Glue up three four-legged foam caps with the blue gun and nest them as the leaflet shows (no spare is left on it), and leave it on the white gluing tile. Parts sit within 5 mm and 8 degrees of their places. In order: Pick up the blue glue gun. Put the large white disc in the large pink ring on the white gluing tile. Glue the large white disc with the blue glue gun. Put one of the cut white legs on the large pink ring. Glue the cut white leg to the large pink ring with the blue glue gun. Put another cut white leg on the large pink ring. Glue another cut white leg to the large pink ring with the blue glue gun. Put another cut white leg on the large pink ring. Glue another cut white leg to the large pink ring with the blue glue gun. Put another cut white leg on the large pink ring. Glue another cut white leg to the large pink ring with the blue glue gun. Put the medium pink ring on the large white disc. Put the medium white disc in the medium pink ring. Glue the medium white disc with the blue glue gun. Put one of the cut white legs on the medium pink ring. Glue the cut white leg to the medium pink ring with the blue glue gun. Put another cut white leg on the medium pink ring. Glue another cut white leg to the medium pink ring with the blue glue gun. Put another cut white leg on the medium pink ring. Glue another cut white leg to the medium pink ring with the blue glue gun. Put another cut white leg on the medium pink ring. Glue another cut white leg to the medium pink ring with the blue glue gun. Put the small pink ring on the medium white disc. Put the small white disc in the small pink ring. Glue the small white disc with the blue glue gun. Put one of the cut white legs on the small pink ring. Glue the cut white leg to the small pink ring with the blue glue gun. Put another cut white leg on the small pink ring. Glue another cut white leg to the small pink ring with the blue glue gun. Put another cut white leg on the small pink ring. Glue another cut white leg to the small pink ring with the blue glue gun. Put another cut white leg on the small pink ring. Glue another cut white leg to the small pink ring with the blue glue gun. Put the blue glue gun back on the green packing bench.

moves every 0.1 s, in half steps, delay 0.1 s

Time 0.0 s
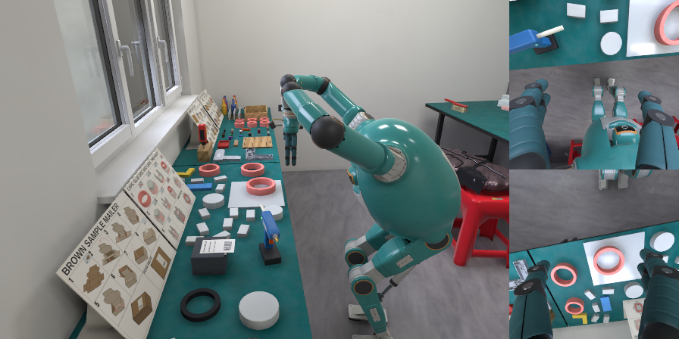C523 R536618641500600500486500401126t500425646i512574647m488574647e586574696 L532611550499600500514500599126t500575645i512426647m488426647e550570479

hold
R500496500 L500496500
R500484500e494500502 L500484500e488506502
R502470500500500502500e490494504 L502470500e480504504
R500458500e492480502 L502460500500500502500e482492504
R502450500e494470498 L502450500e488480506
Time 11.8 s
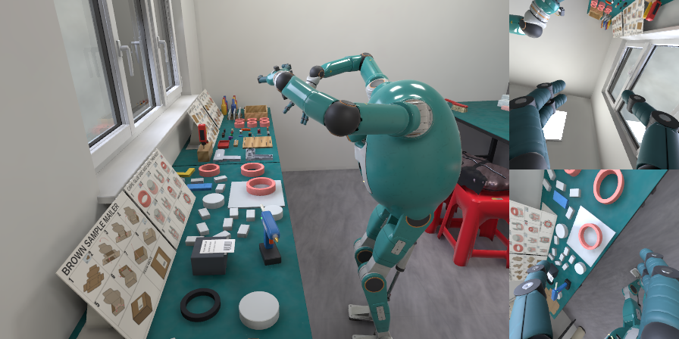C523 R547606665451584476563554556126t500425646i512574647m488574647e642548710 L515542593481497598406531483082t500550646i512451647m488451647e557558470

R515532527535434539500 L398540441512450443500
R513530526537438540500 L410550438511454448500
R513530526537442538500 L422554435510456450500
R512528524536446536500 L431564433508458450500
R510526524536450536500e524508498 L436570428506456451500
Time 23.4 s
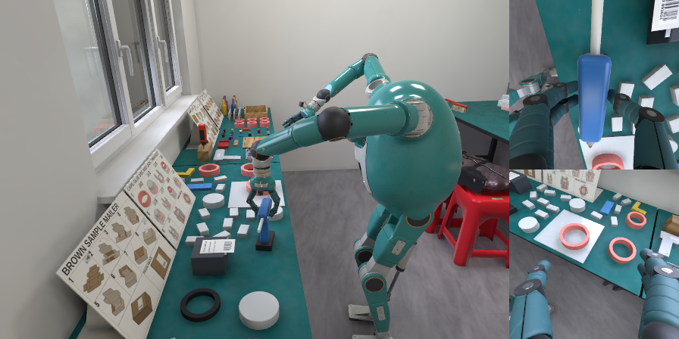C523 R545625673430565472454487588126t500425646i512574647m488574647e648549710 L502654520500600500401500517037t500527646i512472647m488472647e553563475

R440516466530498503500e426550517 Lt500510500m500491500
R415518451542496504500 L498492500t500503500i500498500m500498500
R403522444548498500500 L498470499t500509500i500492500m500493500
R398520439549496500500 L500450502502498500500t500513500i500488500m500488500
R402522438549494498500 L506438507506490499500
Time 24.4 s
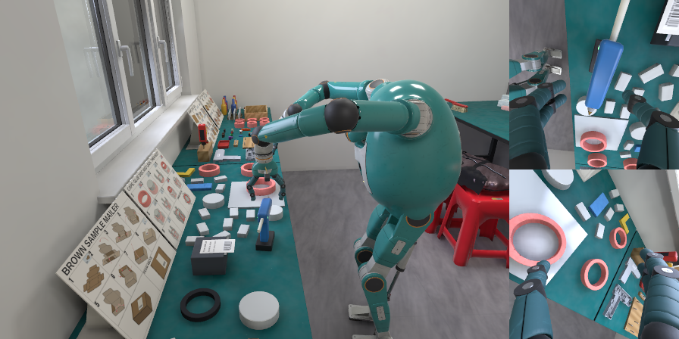C523 R503636648433572517445436554126t500425646i512574647m488574647e588580696 L506640524503599513400504493083t500551646i512451647m488451647e557557470

R453514471517498496500 L530476521528430480500e532494463
R468508479508498498500 L529472515529424478500e537490460
R485504491 L526470506529424474500e543490458
L522470498526422473500e547492457
L516468490526424473500e549490459
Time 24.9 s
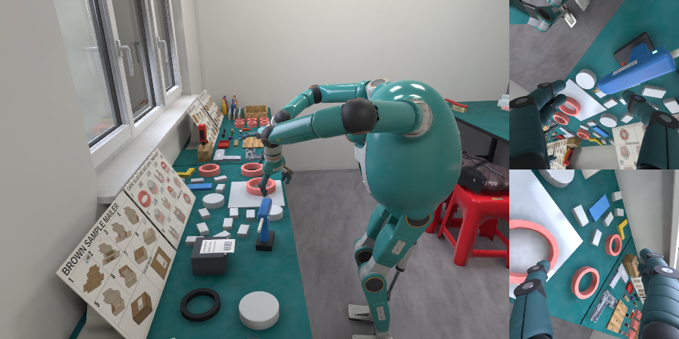C523 R491639641435572526441431543126t500425646i512574647m488574647e575582683 L514633530503591541428531438083t500551646i512451647m488450647e566555460

L516474481525424469500
L514472474525424469500
L512470468523424467500
R500498500 L511472462523424467500
L510476458525424467500
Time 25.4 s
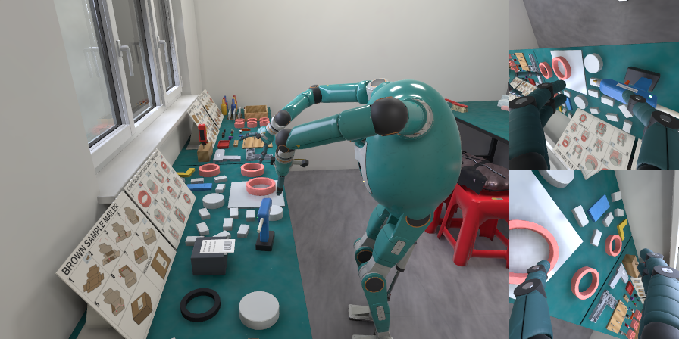C523 R491639641435571526442431543126t500425646i512574647m488574647e575582683 L518624524490580560494559420083t500551646i512451647m488450647e581553449

R500500500502500500500 L510478452524426465500
L511480448526426464500
L511482446526426464500
L513486445528428464500
L513488447528428464500
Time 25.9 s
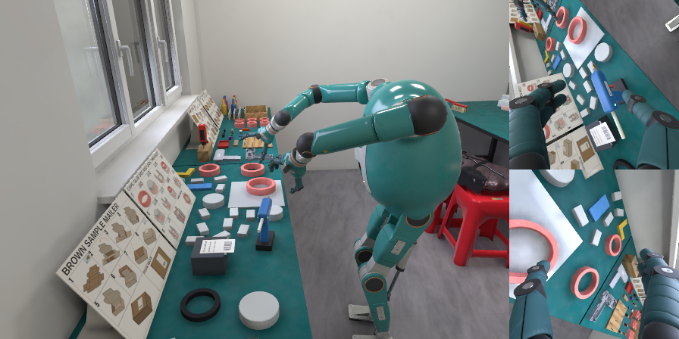C523 R491639641435571526441431542126t500425646i512574647m488574647e575582682 L520618511470571564562565456083t500551646i512451647m488450647e599551441

L515490447530428465500
L517494452532430465500e564500490
L516500459534432464500
L515506471533438467500
L515512478531444469500
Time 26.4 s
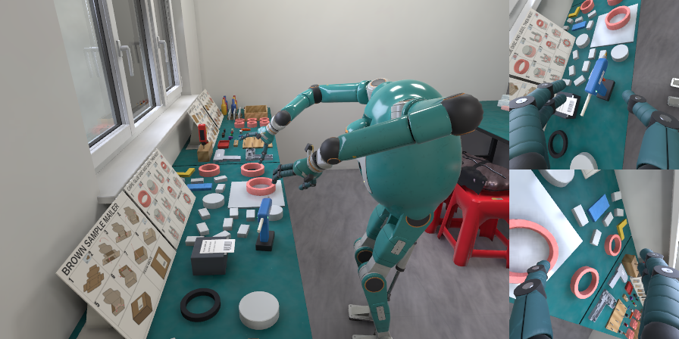C523 R491639641435571526441431543126t500425646i512574647m488574647e575581682 L523616499454565560587546518083t500551646i512451647m488450647e616550438

L514514488530454474500
L514516497527462477500
L511518501522470480500
L509516504518476483500
L505512503514482488500
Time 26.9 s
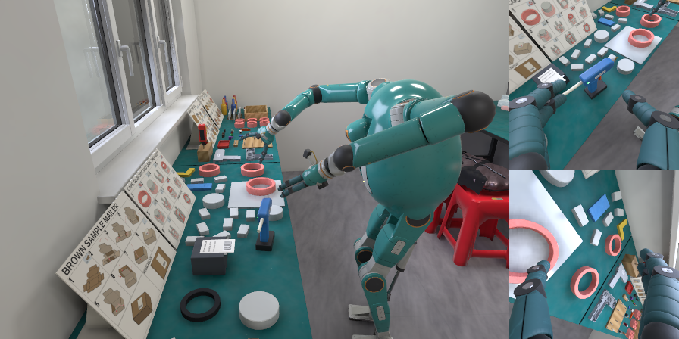C523 R491639641435571527441431543126t500425646i512574647m488574647e575582682 L527620495444562555575510566083t500551646i512451647m488450647e621549438

L504508501509488494500
L502504501
hold
hold
hold
B501501503
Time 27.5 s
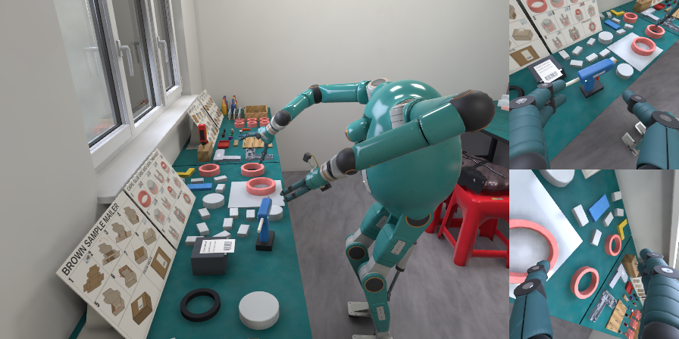C523 R491639641435571527441431543126t500425646i512574647m488574647e575581682 L528622495443561554569500573083t500551646i512451647m488450647e621549438

B505503511
B510506522
B514510533
B518513542
B521516551
